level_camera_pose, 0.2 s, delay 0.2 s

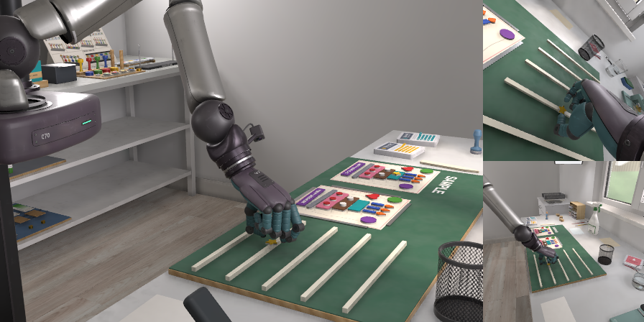R 49 442 1019, 0 100 0, 83 0 -56, 16, tips 17 25 106, 17 69 108, 7 43 74, -10 40 66, -21 39 60. Camera 1216, 0 28 96, 100 1 0
R512611505500600500583500444016t500500500i500500500m500500500r500500500l500500500

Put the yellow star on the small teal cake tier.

R512612504500600500583500444016l500500499
